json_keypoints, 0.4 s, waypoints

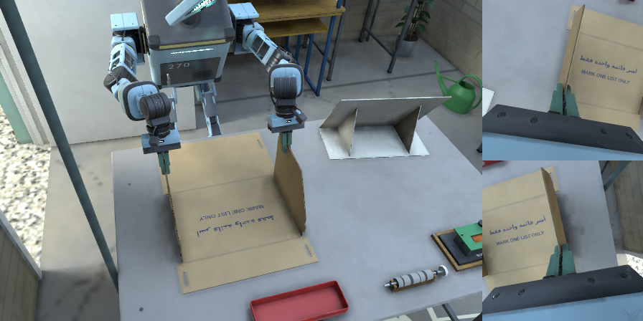R 761 -195 207, 34 0 -94, -1 -100 0, 3. L 759 207 206, 34 1 -94, 1 -100 0, 3. Base. Camera 1626 -222 1108, -67 21 -71, 27 96 3
{"right": {"points": [719.9, -195.1, 319.6, 761.3, -183.6, 207.0, 761.2, -206.4, 206.9]}, "left": {"points": [718.0, 206.0, 319.4, 758.7, 195.3, 206.4, 758.5, 218.1, 206.5]}, "base": [0.0, 0.0, 0.000]}

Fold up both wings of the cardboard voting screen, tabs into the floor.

{"right": {"points": [714.9, -195.0, 320.8, 757.7, -184.9, 208.7, 757.7, -204.9, 208.7]}, "left": {"points": [712.3, 205.8, 319.6, 755.1, 196.4, 207.4, 754.9, 216.4, 207.5]}, "base": [0.1, -0.1, 0.000]}
